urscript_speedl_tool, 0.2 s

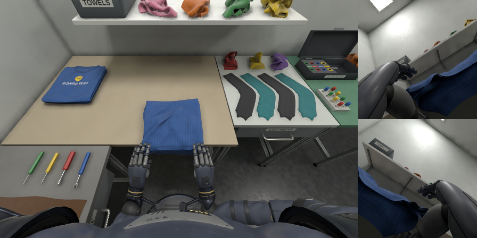R 74 601 232, -14 27 95, -4 -96 27, 96, tips 15 -12 123, 21 106 124, 4 106 125, -12 107 122, -28 105 102. L -137 601 232, 15 27 95, -4 96 -26, 96, tips 15 12 123, 21 -106 124, 4 -106 125, -13 -107 121, -28 -104 102. Base. Head 0 54. Camera 598, 0 81 58, 100 0 0

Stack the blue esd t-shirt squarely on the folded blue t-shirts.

speedl(in_tool([-0.008, 0.015, 0.073, 0.00, 0.00, 0.00]), a=5) # right
rq_move(0) # right
set_thumb([0.000, 0.000, 0.000]) # right
set_index([0.000, 0.000, 0.000]) # right
set_middle([0.000, 0.000, 0.000]) # right
set_ring([0.000, 0.000, 0.000]) # right
set_little([0.000, 0.000, 0.000]) # right
speedl(in_tool([-0.011, -0.021, 0.070, 0.00, 0.00, 0.00]), a=5) # left
rq_move(0) # left
set_thumb([0.000, 0.000, 0.000]) # left
set_index([0.000, 0.000, 0.000]) # left
set_middle([0.000, 0.000, 0.000]) # left
set_ring([0.000, 0.000, 0.000]) # left
set_little([0.000, 0.000, 0.000]) # left
set_base([0.000, 0.000, 0.00])
set_head([0.00, 0.00])
